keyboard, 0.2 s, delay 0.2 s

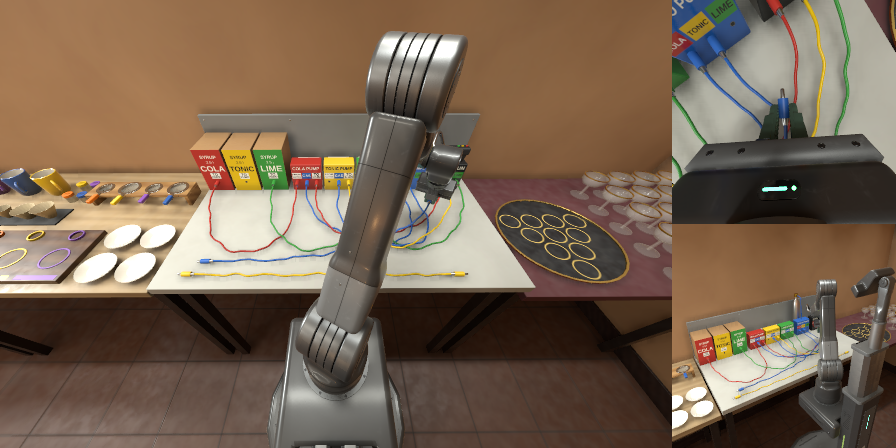R 338 516 622, 21 90 37, 88 0 -48, 14. Base. Head 0 46. Camera 600, 0 72 70, 100 0 0

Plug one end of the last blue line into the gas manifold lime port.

> d3 f5 w31 q8 x14
